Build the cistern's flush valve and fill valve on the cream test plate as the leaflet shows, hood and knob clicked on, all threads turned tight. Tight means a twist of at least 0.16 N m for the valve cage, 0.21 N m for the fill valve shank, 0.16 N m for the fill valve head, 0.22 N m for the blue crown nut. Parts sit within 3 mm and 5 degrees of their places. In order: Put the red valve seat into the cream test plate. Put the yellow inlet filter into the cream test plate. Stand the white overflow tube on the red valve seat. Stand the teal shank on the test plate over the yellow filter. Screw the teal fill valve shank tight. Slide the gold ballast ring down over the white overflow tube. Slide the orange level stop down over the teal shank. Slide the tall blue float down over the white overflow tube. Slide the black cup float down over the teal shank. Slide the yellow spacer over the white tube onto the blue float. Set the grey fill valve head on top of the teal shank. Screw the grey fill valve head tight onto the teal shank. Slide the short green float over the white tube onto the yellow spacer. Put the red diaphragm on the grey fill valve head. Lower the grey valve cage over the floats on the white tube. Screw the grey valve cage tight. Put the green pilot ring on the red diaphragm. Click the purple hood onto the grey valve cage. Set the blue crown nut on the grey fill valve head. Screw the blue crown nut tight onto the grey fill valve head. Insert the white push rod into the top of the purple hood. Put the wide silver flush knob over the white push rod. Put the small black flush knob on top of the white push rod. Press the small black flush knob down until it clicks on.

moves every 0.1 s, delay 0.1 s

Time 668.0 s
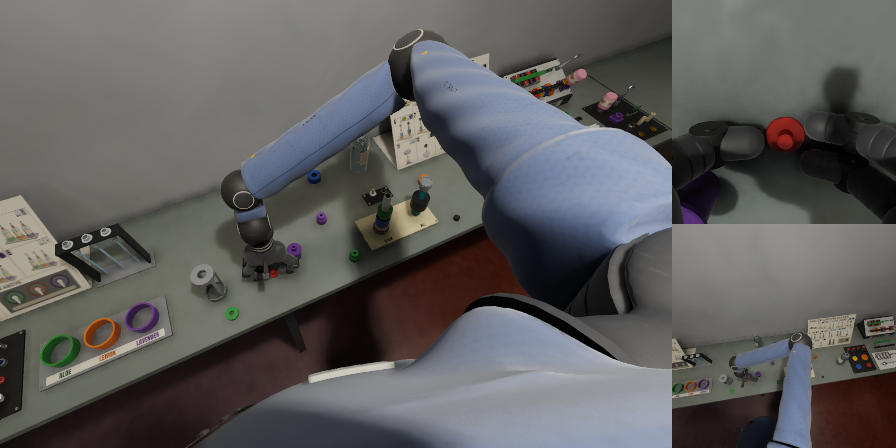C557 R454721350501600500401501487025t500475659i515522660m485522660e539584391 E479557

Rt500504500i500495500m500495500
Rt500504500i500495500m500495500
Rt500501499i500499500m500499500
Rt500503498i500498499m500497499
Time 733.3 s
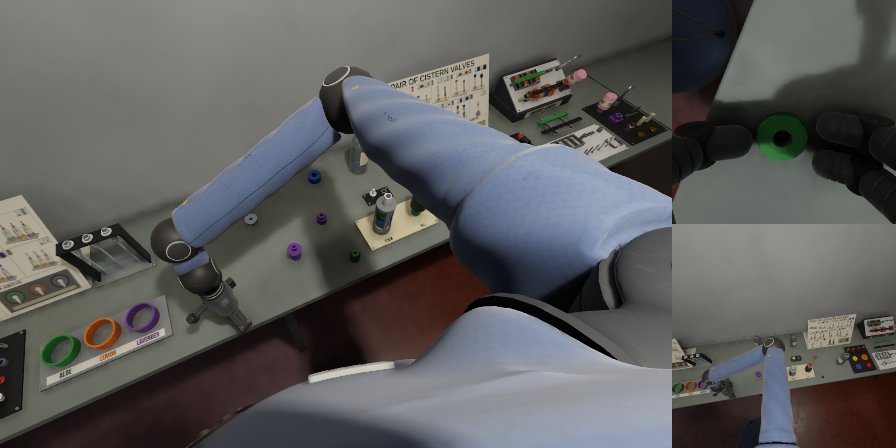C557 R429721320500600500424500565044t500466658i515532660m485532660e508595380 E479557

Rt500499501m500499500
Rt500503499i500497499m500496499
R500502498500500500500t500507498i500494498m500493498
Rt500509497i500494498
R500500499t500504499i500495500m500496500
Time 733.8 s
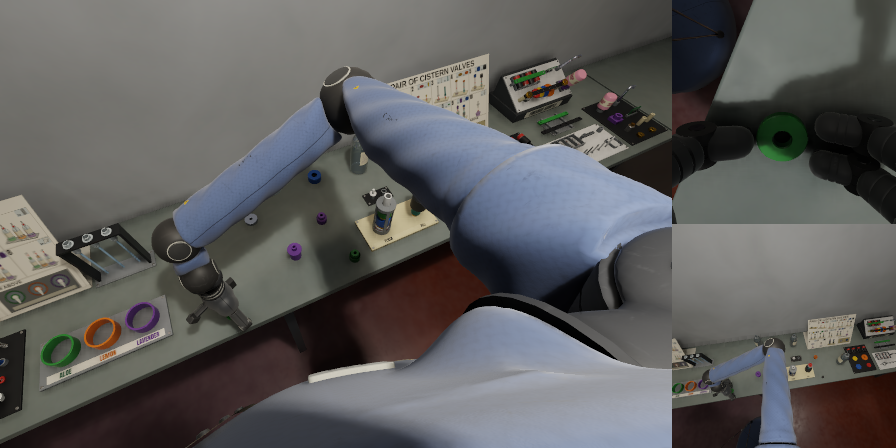C557 R429722320500600500424500565038t500468657i515529658m485529658e508595380 E479557

R500496498t500501501
R501494498t500499501i500499501m500499501
R501495498t500500501i500498501m500499501
Rt500501500m500498500
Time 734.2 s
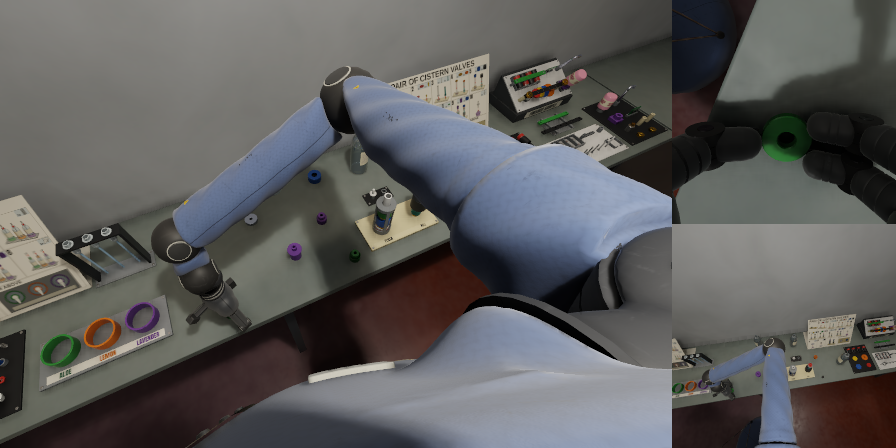C557 R429721319500600500424500565030t500473657i515525658m485525658e508595380 E479557

Rt500504501i500497501m500497501
Rt500504501i500496501m500497501
R499499499t500499501i500501501m500501501
Rt500501499i500499499m500500499
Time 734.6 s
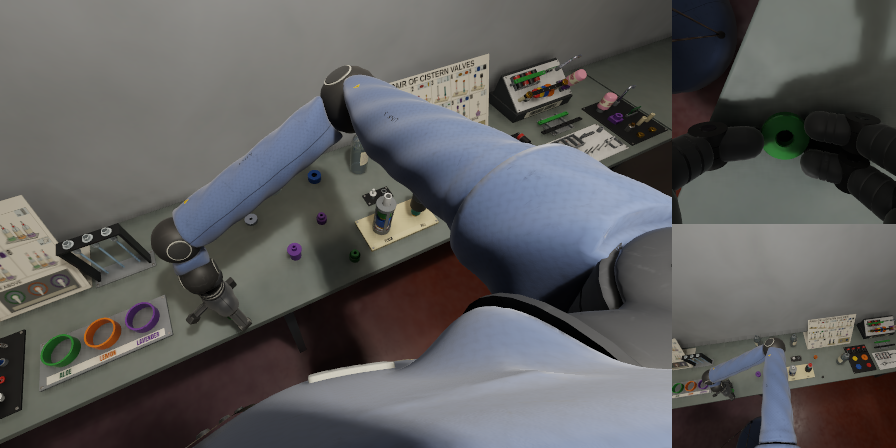C557 R429720319500600500424500565026t500474658i515523660m485523660e508595380 E479557

Rt500503498i500498498m500498499
Rt500504499i500497499m500497499
hold
hold
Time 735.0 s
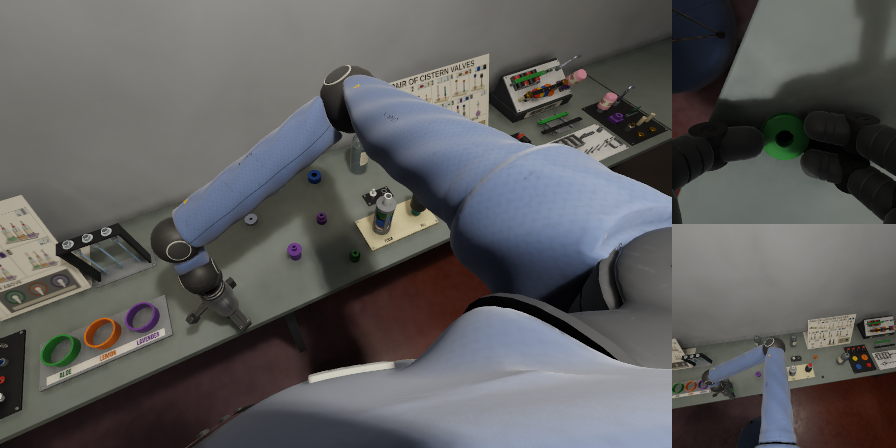C557 R429720319500600500424500565026t500474658i515523660m485523660e508595380 E479557

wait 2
R500498499
R500496499
R499491499
R499486499
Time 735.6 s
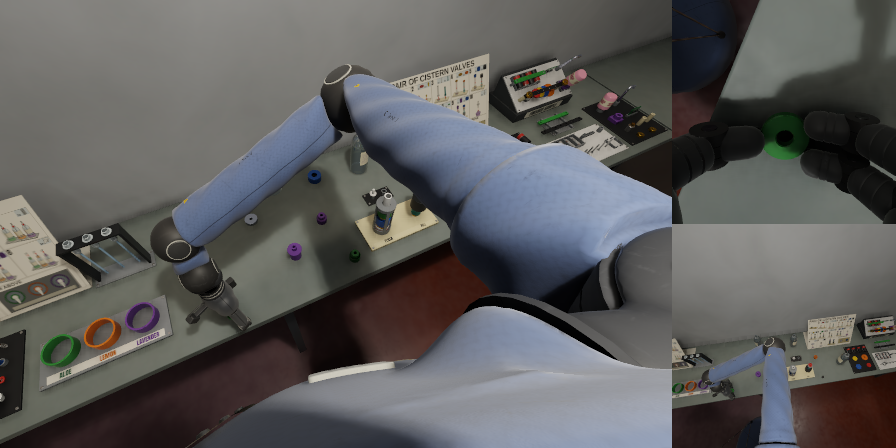C557 R429720319500600500424500565026t500474659i515523660m485523660e508594380 E479557

R499481499
R500478499e500485505
R500481499
R499488498
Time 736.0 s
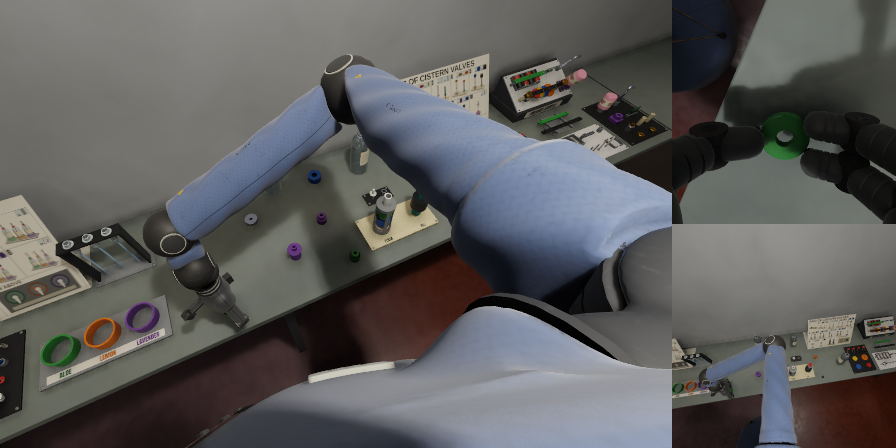C557 R429712320500600501424499565026t500474659i515523660m485523660e508590382 E479557

R499494499
hold
R500499499
hold
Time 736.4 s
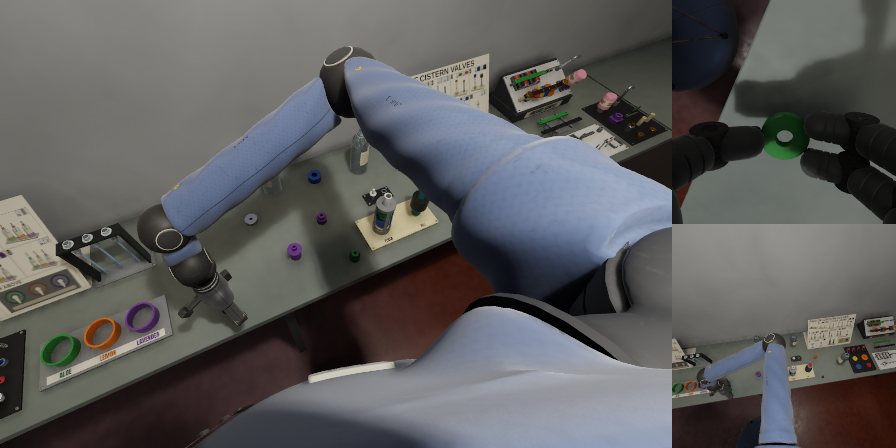C557 R429709319500600500424500565026t500474659i515523660m485523660e508588383 E479557

R500499499
R504497502500499500500
R511495506500498500500
R521491512500497500500
R529487516500496500500e533485514
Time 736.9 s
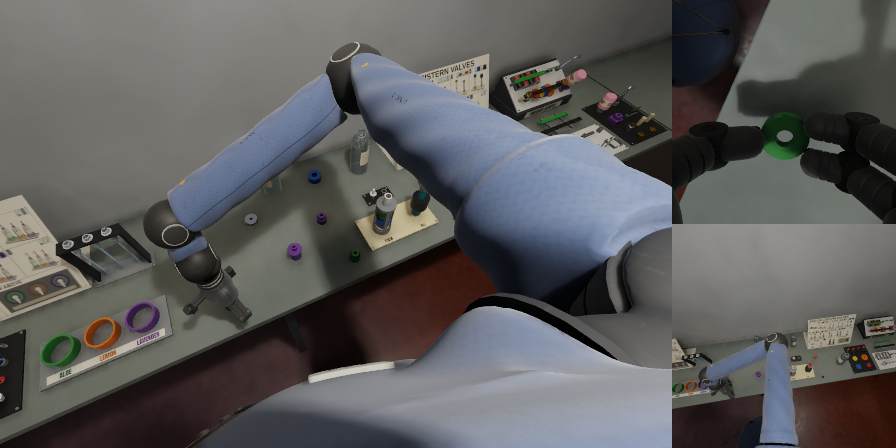C557 R433708322500600500423500564026t500474659i515523660m485523660e511587384 E479557

R537484522500495500500e543482516
R541483525499494500500e551480516
R544482527499494499500
R543481527500494499500
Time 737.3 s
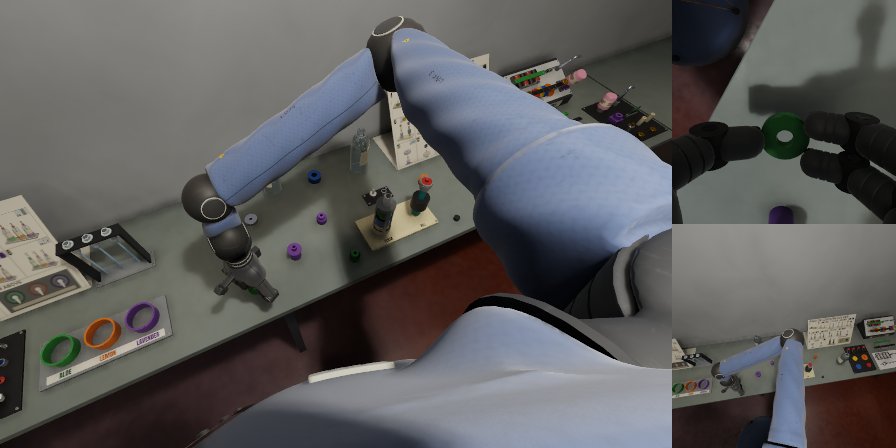C557 R449701332499600500418499557026t500474659i515523660m485523660e529579390 E479557

R543482527500494499500
R543482527500493499500e557477507
R543482526499493499500e556478503
R543481527500494500500e560478500
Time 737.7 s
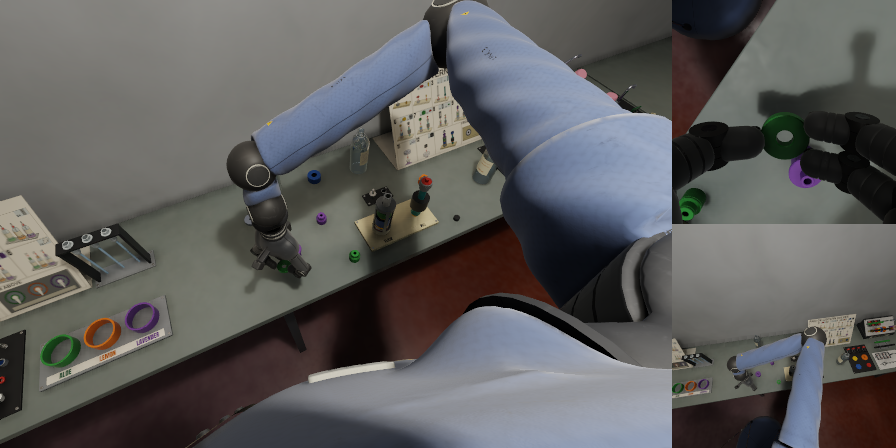C557 R469694345500600500412500548026t500474659i515523660m485523660e552570394 E479557

R544481526500494500500e561478497
R543481527500494499500e557480494
R543482527499494499500e557482490
R542482526499494499500e557482488
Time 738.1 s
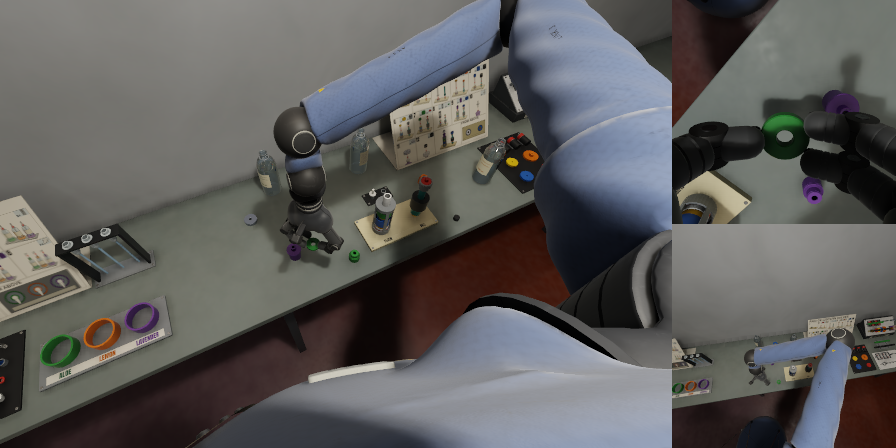C557 R488686357499600499408500540026t500474659i515523660m485523660e578560393 E479557

R543482526500494499500e556481486
R543482526500494499500e555484483
R543481527500494499500e553483481
R543481527500493499500e551485479
